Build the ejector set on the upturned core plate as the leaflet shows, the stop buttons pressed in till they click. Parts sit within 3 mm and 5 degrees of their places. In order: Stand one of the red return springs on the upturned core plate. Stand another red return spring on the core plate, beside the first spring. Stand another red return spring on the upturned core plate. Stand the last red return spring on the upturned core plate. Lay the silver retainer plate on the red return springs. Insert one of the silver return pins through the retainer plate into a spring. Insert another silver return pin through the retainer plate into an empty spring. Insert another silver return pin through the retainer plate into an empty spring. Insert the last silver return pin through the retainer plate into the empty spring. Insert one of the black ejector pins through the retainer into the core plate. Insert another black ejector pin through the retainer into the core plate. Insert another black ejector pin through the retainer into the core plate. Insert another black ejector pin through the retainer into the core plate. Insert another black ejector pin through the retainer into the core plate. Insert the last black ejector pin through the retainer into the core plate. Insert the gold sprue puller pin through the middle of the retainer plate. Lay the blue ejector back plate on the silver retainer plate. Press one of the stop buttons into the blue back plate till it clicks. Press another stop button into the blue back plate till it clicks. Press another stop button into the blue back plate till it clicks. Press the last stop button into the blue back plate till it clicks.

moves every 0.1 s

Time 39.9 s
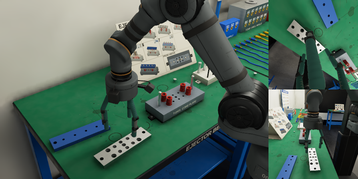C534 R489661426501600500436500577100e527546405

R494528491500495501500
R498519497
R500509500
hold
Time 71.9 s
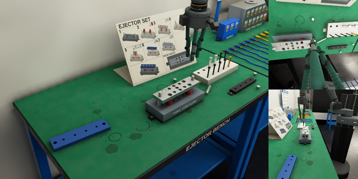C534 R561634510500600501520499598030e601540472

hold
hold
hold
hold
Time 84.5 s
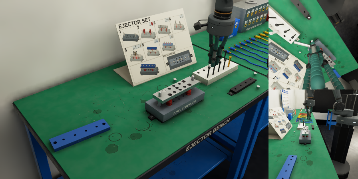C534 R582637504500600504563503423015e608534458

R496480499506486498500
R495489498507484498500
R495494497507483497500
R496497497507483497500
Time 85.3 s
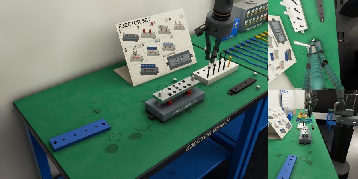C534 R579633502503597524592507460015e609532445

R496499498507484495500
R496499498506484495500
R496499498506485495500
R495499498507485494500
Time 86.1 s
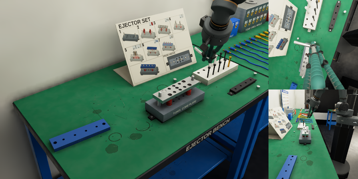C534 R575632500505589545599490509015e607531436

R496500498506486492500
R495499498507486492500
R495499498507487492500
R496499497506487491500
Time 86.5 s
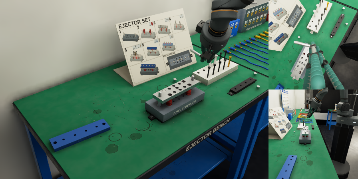C534 R573632499505584554593476527015e605531433

R496499497506487490500
R496499498506488491500
R496499498506488491500
R496499498506488490500
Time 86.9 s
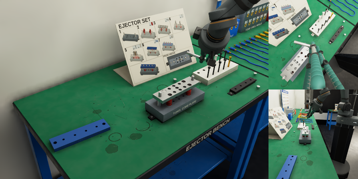C534 R572632498506578563582460542015e602532430

R496499497506489490500
R496499497506489489500
R496499497506489489500
R496499498506489489500
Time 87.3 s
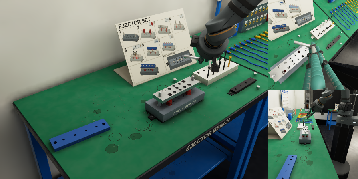C534 R570631497507572569568446549015e598533429

R496499498506489489500
R496500497505490489500
R496499497505491489500
R496499498506491488500
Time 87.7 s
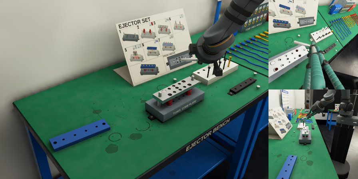C534 R568631496508564577547430554015e593535427

R496499498506490488500
R496500497505491488500
R496500497505492488500
R496499497506492488500
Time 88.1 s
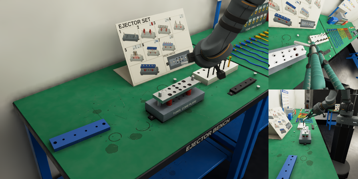C534 R566631495508556583525419552015e587537426

R496499497506492487500
R497499498505492487500
R496499498505493487500
R496499497505493487500
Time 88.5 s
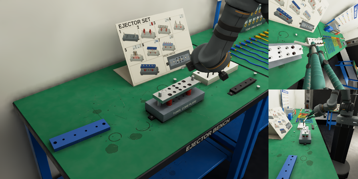C534 R565630494509548588502412548015e581541424

R496499497505493487500
R497499498506494487500
R497499498506494487500
R496500497505494487500
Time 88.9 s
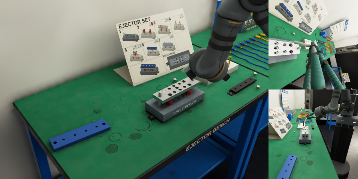C534 R563630493509539592479411540015e574545422

R496499497505495487500
R496499497505495487500
R496499498505495486500
R497499498505496486500
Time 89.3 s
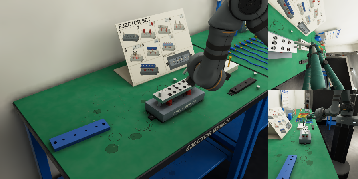C534 R562630492509530595458415531015e569549420

R497499497505496487500
R496499497506496486500
R496499498506497486500
R496500498505497486500
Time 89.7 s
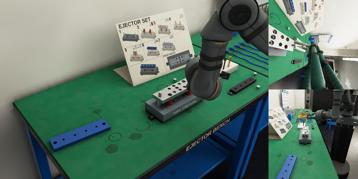C534 R560629491510521597439424522015e563555418

R497500498505497486500
R497499498505498486500
R497500497505498487500
R497503497505498487500
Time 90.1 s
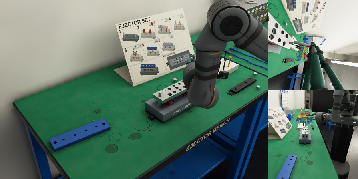C534 R559630490510512599424437515015e558561417

R497506498505498487500
R497512498504499489500
R498517498503500492500
R499515499501500495500
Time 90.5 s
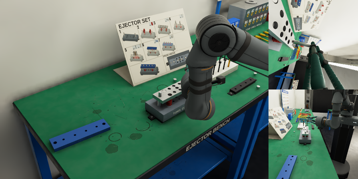C534 R558634489510505599415448512015e552572416

R499509500
R500504500499499500500
hold
hold
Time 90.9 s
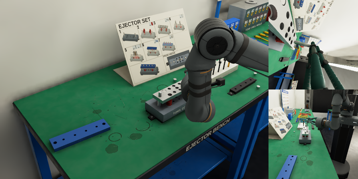C534 R557637489510505599414450511015e551574416

hold
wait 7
R501501500
R502501499499500499500
R502502498
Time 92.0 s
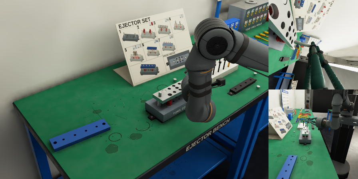C534 R558637489510506599414450511015e551574416

R502504499499500500500
R501506500
R500506500
R500505500
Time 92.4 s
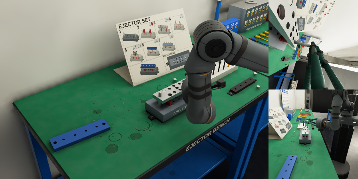C534 R558640489510507599414450512015e550576415

R500504500
R500503500
R500503500
R500503500
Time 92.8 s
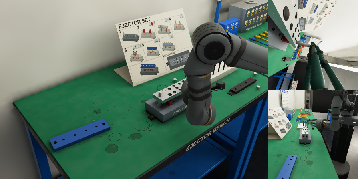C534 R558641489510507599414450512015e550577415

R500504500
R500505500
R500505500
R500505500
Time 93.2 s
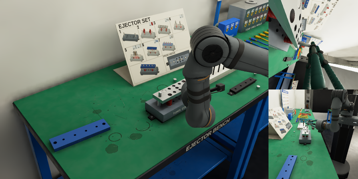C534 R558643489510507599414450512015e549579415

R500506500
R500506500
R500505499
R500505500
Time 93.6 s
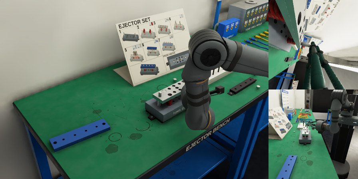C534 R558646489510507599414450512015e548582415

R500506500
R500506500
R500505500
R500505500
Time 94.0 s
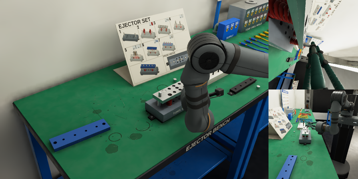C534 R558648489510507599414450512015e548584415

R500505500
R500505500
R500505500
R500504500
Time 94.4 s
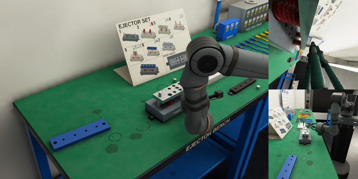C534 R558650489510507599414450512015e547587416

R500504500
R500505500
hold
hold
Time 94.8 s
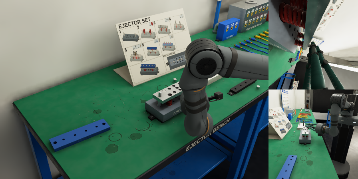C534 R558652489510507599414450512015e547588416

R500500500500500500510
R500500500500500500505
hold
hold
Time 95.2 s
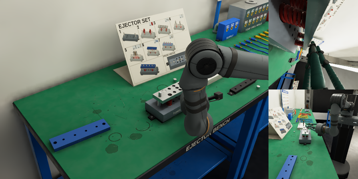C534 R558652489510507599414450512020e547588416

hold
hold
hold
hold
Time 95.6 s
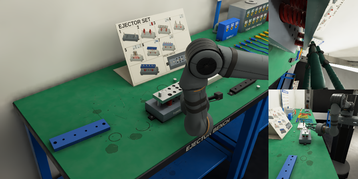C534 R558652489510507599414450512020e547588416

R500500500500500500508
hold
hold
hold
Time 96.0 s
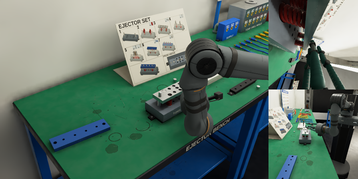C534 R558652489510507599414450512028e547588416

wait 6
R500500497
R500499494
R499498487
R499496481
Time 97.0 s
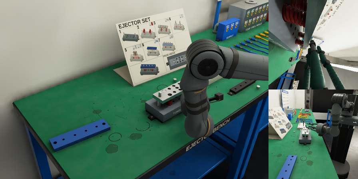C534 R558652486510507599414450512028e547588412

R498493479
R498488481
R499479488
R499471495498501501500
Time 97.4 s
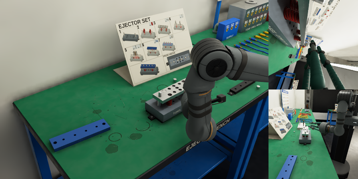C534 R557648478509507599414450511028e549582405

R500471500495501504500
R501477502493501507500
R501485504492501508500
R500492504491502509500
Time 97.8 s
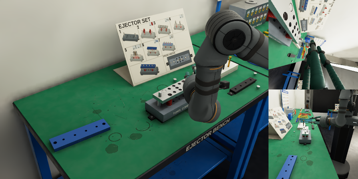C534 R557636478509518598419444518028e557564407

R500497504491502509500
R501499504491502508500
R501500504490503508500
R501500504490504509500
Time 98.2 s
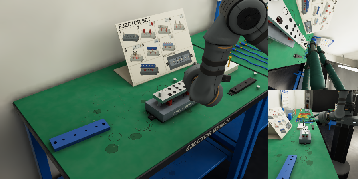C534 R557635480509533594428437529028e565553411

R500500504490504509500
R500501504489503509500
R500501504489503508500
R501500504489504508500
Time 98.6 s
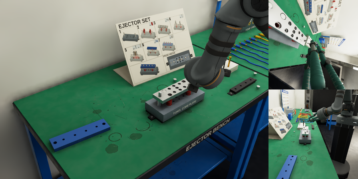C534 R558635482508547588437434541028e574545416

R501501504489505508500
R501501504489506508500
R501501504489506508500
R501500504489506508500
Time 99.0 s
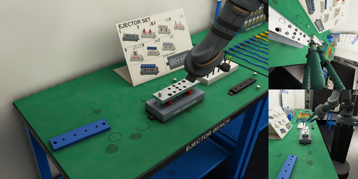C534 R558636483508563577451435558028e583539421

R500500504489506508500
R500500504489506507500
R501501504488507507500
R500501504488507507500
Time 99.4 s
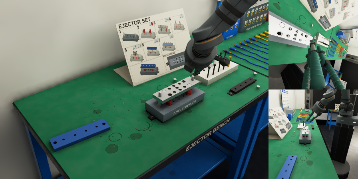C534 R558636485507575566463440571028e590536426

R501500504488507507500
R501500504488508507500
R501500504487509506500
R501501504487509505500
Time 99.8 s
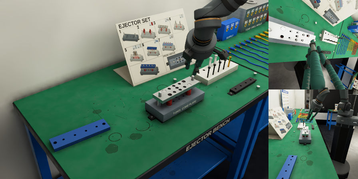C534 R558636486505586551479451585028e595534432

R500501504487509505500
R500500503487509505500
R501500503487509505500
R501500504487510505500
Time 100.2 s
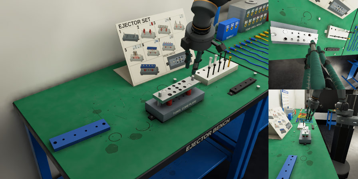C534 R558636488503595531496470595028e598534440

R501500504486511504500
R501500503486510503500
R501501503487510503500
R501500503487510502500
